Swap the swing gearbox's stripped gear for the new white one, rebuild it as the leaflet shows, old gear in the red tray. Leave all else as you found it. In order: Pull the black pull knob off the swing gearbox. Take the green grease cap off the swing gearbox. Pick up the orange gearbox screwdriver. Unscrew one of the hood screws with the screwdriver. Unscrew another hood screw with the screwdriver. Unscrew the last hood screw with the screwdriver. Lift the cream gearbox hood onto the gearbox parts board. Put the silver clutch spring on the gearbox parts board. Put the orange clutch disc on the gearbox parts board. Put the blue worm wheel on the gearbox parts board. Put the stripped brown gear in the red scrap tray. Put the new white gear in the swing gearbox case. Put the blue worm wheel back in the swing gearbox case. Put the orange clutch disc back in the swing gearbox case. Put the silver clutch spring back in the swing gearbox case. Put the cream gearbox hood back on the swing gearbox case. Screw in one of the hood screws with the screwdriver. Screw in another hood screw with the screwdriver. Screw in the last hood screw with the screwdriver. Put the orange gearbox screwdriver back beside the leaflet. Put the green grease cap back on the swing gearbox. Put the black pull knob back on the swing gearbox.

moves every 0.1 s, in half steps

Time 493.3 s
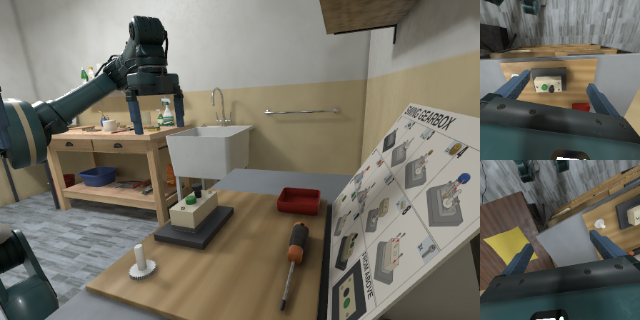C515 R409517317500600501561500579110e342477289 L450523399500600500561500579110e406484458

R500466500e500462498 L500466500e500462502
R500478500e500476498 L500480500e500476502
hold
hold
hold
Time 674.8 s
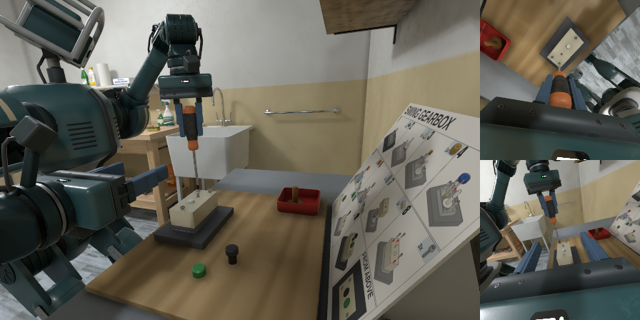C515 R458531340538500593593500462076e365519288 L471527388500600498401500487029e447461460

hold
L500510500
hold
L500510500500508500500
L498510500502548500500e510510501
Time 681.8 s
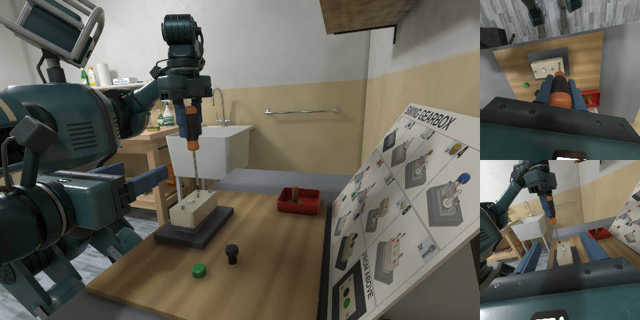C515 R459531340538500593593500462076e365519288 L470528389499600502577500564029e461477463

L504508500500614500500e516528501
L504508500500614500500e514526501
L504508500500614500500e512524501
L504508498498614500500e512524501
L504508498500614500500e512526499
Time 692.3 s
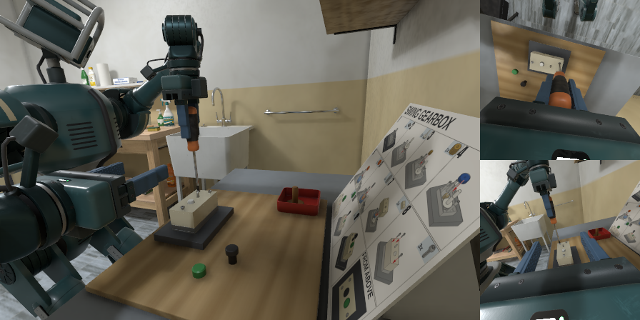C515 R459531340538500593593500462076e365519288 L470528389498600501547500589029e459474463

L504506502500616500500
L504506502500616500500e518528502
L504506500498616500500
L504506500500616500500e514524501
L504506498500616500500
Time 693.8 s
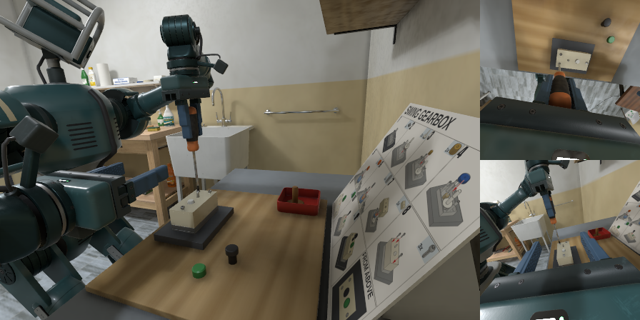C515 R459531340538500593593500462076e365519288 L471528388502600498446500416029e467491462

L500508500502570500500
hold
hold
L500508500502506500500
hold
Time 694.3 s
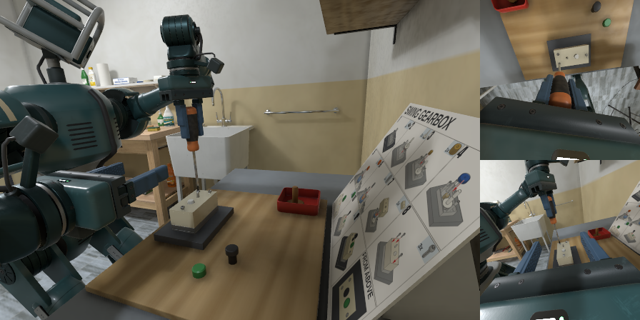C515 R459531340538500593593500462076e365519288 L471528388502600498431500428029e468492462

L500506500502500500500
L502502500500478502500
L502498500500454502500
L502490500500454500500
L500486500500462500500
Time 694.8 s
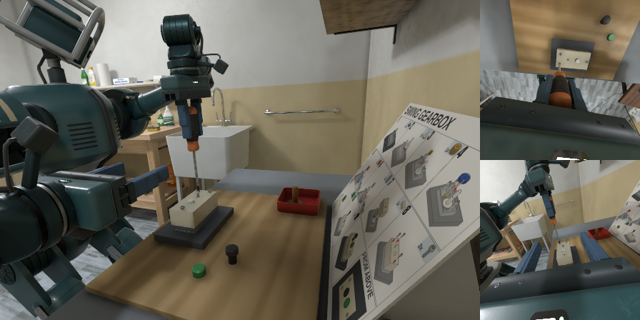C515 R459531340537500593593500463076e365519288 L471528388502600500454500411029e467491461

L502484502500436500500e494482501
L502482504498406500500e492474503
L502482502498392500500e490472503
L502494502500390500500e492480499
L504502500502390500500
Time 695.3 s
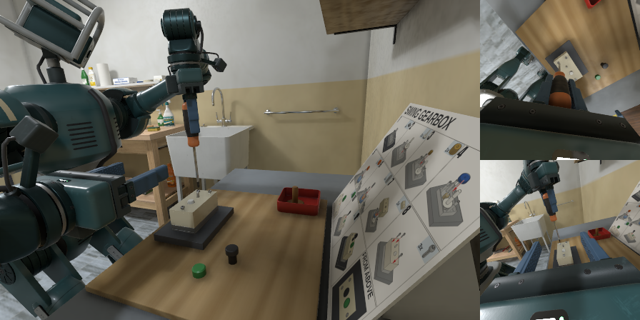C515 R459531340538500593593500462076e365519288 L472525388502600500542500409029e465486462

L504500502502390502500e492484497
L502500500500392502500
L504500500500390500500e492484501
L504500500500390500500
L504500498500390500500e490482499
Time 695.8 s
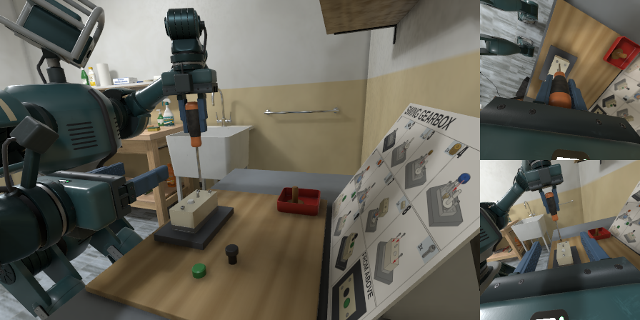C515 R459531340538500593593500462076e365519288 L473525388500600502600500491029e463482461

L504500496500390500500
L504498496500390500500e488480497
L504500496500392502500
L504500494498390500500e488480497
L506500495500390500500
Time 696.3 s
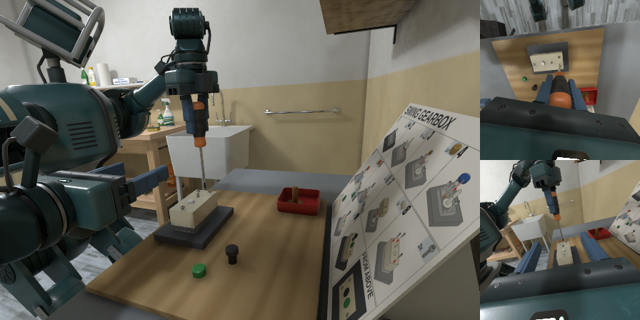C515 R459531340537500593593500463076e365519288 L474525387499600501557500582029e460477460

L506498495500390500500e484480495
L506500495500390500500
L506498495498390500500e484478497
L506498497498390500500
L506500497500390500500e481478492
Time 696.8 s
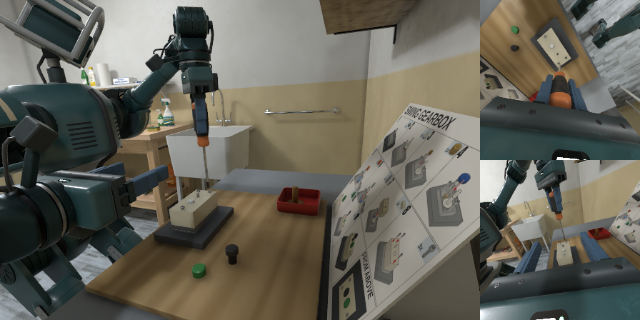C515 R459531340537500593593500463076e365519288 L476525386498600499457501590029e456471459

L506502495500392502500
L506498495500392500500
L506498497500390500500e477476488
L504500498500394500500
L502500498500414500500
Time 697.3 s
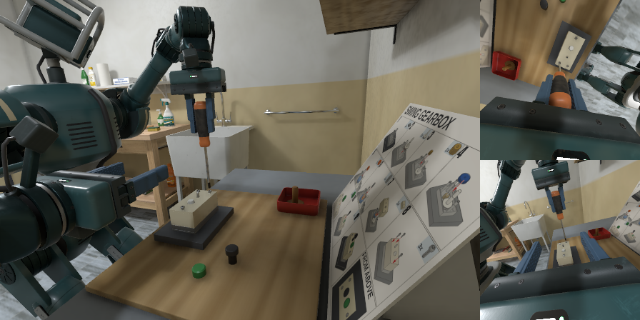C515 R459531340538500593593500462076e365519288 L478526385500600498401500512029e451466456

L502500500500438500500
L502498500500468500500
L500500500500490500500
hold
hold
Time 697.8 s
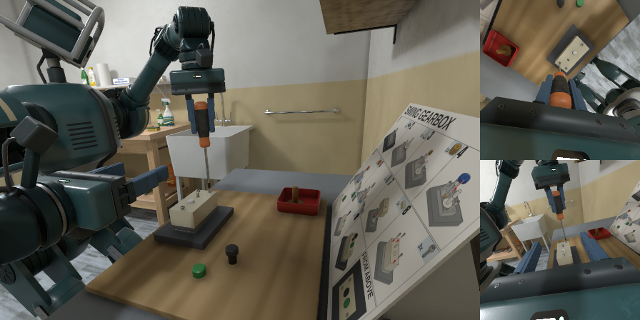C515 R459531340538500593593500462076e365519288 L478526385500600498400500490029e449464455

hold
L500504500500498500500
L502508500e496498498
L502514500
L500514500
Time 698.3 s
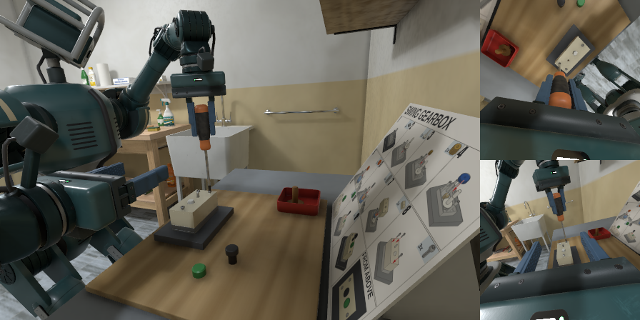C515 R459531340537500593593500463076e365519288 L478527385500600498401500490029e449464455

L500512502
hold
hold
L500510500502548500500
L498510500502594500500e521522508
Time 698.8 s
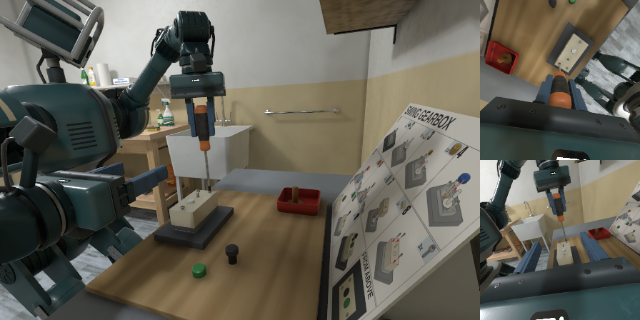C515 R458531340538500593593500462076e365519288 L478528385500600498401500514029e450466456

L498510502500610500500e523524510
L498510502500612500500e525524510
L500510502500612500500e525526508
L502510504500612500500e523526508
L502510504500614500500e522528506
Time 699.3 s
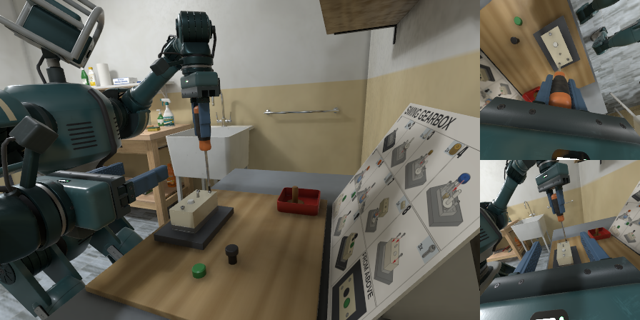C515 R458531340538500593593500462076e365519288 L477528386498600499463500593029e456471458

L502510504500614498500e520526506
L502510502500612498500e518526504
L504510502500612500500e516524501
L504510502500612500500e516524501
L504510502500612500500e516524503
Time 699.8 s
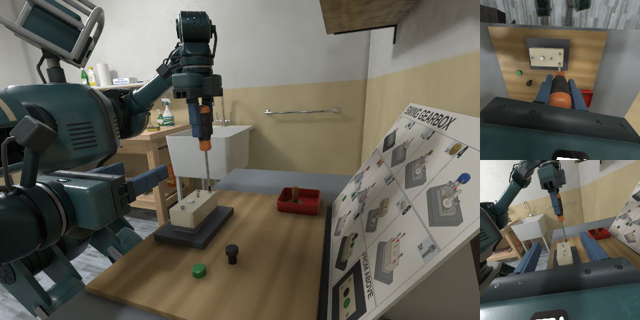C515 R459531340537500593593500463076e365519288 L477528386498600501563500578029e460477459

L504512502500612500500e514524501
L506512501500612500500e512522501
L506512501500612500500e512522501
L504512498500612500500e510522501
L504512498500614500500e510522501
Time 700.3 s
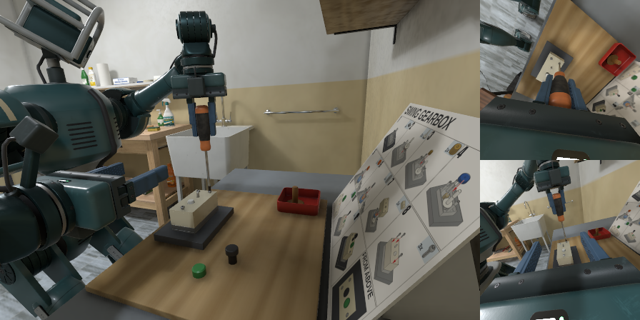C515 R459531340538500593593500462076e365519288 L478528387500600502599500483029e463482458

L504512498500614500500e510522501
L504512498500612500500e510522501
L502512496500612500500e510522501
L502512496500612500500e510520501
L502512496500612500500e508520501
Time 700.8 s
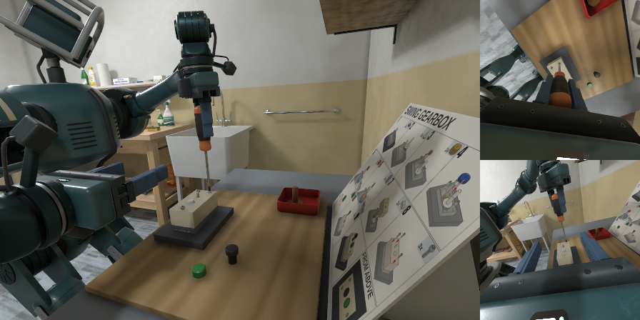C515 R458531340538500593593500462076e365519288 L479528386502600501534500406029e465487458

L502512496500612500500e508520501
L500512496500612500500e508520501
L500512498500610500500e508518501
L500512498500600500500e508520501
L500504500502540500500e502506498
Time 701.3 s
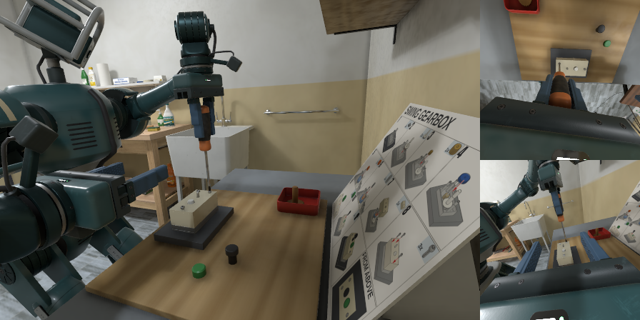C515 R459531340538500593593500462076e365519288 L479528385502600498443500418029e466490458

L502496500502468502500
L502492502502422502500
L500490504500398500500e492480501
L500494504500388498500e492478503
L500496504500388500500
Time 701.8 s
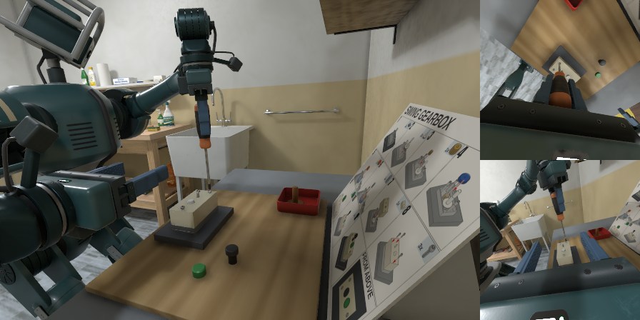C515 R459531340537500593593500463076e365519288 L479526386502600501523500403029e465487458

L500498502500388502500e494486499
L500500504500386500500
L496500502500388500500e494486501
L496500502500388502500
L498498502500386502500e492482501
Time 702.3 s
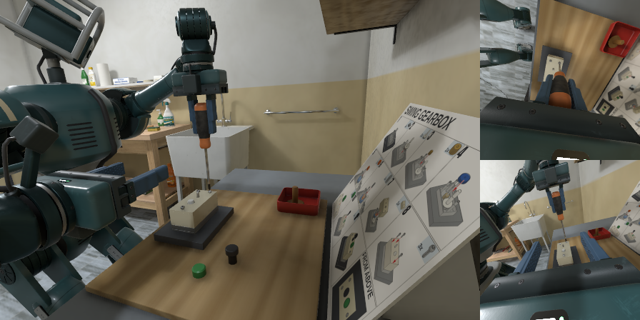C515 R459531340537500593593500463076e365519288 L478526387500600502597501474029e463484458

L498498500500388500500
L496500500500388500500e490480501
L496500500500388500500
L496498500500386500500
L496500498500386502500e488480499
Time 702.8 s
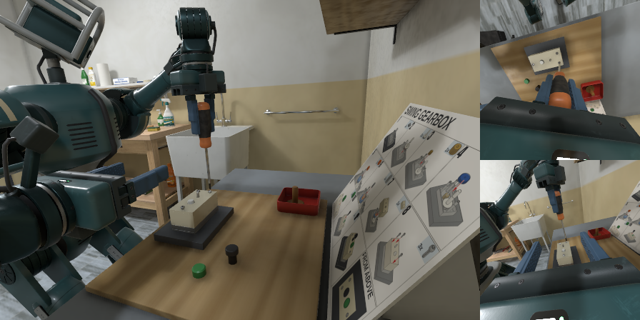C515 R459531340537500593593500463076e365519288 L477526386498600501568500573029e461479459

L498500496500388502500
L498498496500388500500e486478499
L498500498500388500500
L500500498500388500500e484476499
L500498496500388500500
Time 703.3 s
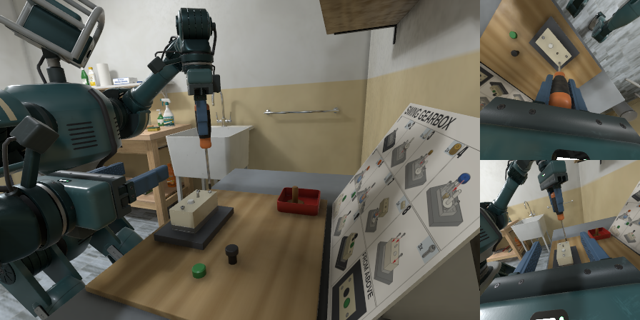C515 R459531340537500593593500463076e365519288 L477526386498600499468500595029e457473458

L500498496500386500500e480476494
L502502498500386500500
L502504498500394500500e478480494
L502512498500422500500
L500516498498454500500
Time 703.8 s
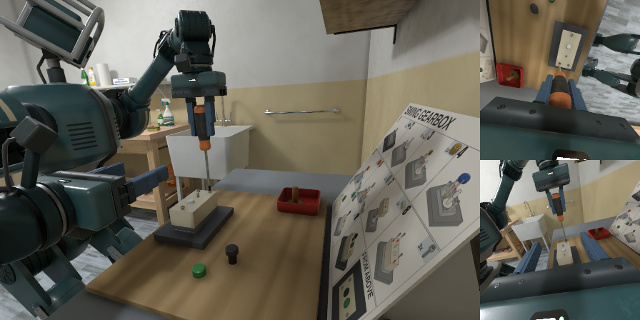C515 R459531340537500593593500463076e365519288 L478528385499600498406500534029e452467456

L502512500500480500500
L502510500500494500500
hold
hold
L500510500500548500500
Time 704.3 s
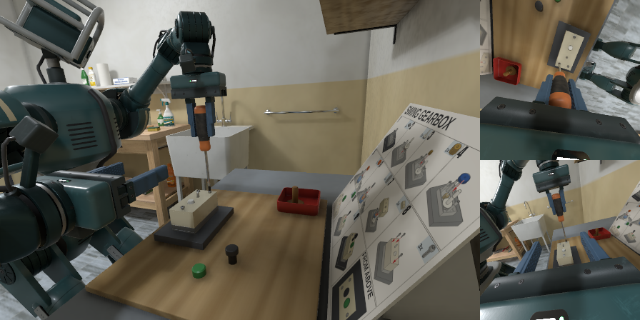C515 R458531340537500593593500463076e365519288 L478528385499600498405500532029e452467456

L498510502500596500500e519520508
L500510502500614500500e521522508
L500510502500614500500e523526508
L502510504500614500500e521528508
L502510504500614500500e519526508
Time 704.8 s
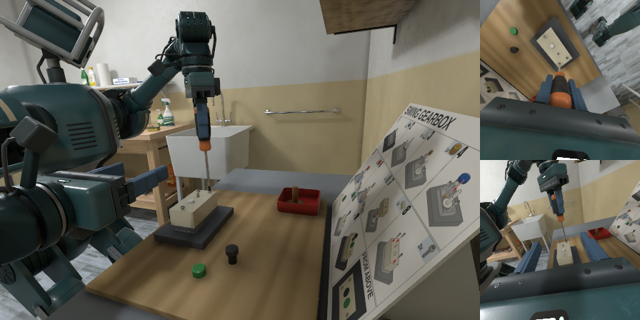C515 R459531340538500593593500462076e365519288 L477528386498600499481500598029e457473458

L502510504500614500500e520526506
L504510502500614500500e518526504
L504510502500614500500e516526501
L504510502500614500500e516526501
L504510502500614500500e514524501
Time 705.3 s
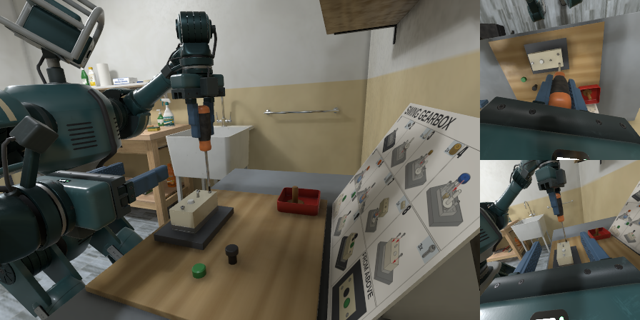C515 R459531340538500593593500462076e365519288 L477528386498600501576500564029e461478458

L506510501500614500500e514524501
L506512501500614500500e512524501
L504512500500616500500e512522501
L504512498500616500500e512524501
L504512498500614500500e510520501
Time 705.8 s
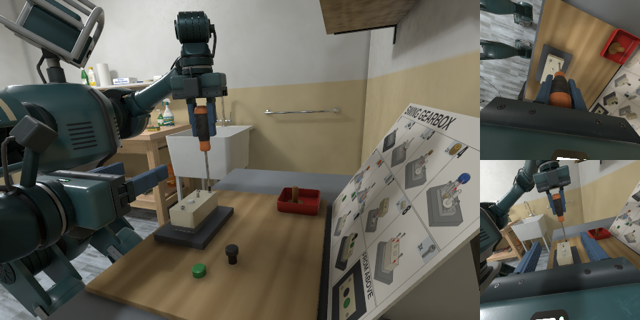C515 R459531340538500593593500462076e365519288 L478528386501600502593500464029e463483458

L504512496500614500500e508518501
L504512496500614500500e510522501
L502512496500614502500e510524501
L502512496500614502500e510522501
L500512496500614500500e510520501
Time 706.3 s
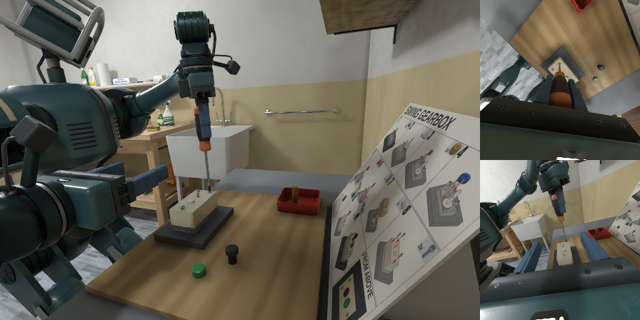C515 R459531340538500593593500462076e365519288 L479528386502600501514500401029e465487458

L500512498500614500500e510522503
L500512498500614502500e508520501
L500510498500602502500e506516501
L500504500500540500500
L502496502500470500500
